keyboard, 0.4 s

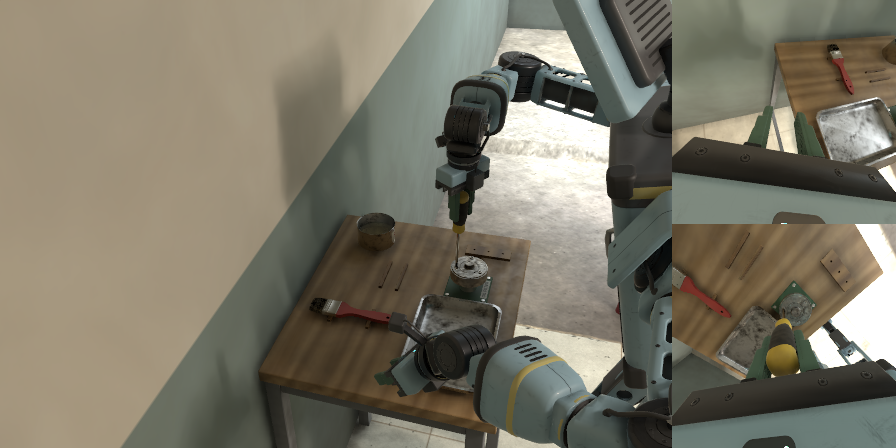R 214 824 1194, 0 100 0, 80 0 60, 29. L 36 874 798, -51 71 49, 69 -1 72, 31. Base. Camera 1053, -4 57 82, 100 7 0

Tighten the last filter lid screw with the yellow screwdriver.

R> a2 e19 x28
